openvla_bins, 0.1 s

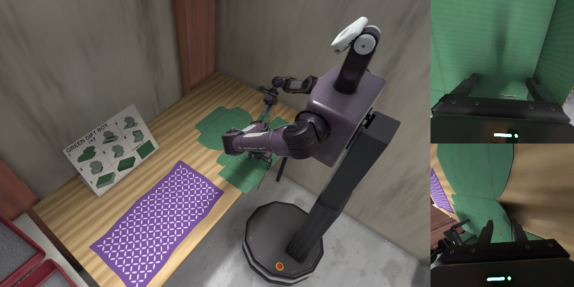R 309 -184 1760, -34 91 24, 50 -4 86, 40. L 244 108 1575, -1 64 77, 77 50 -40, 110. Base. Camera 2073, 1 -64 -77

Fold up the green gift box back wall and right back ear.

125 128 124 133 134 118 92 128 128 128 128 128 128 255 128 128 128
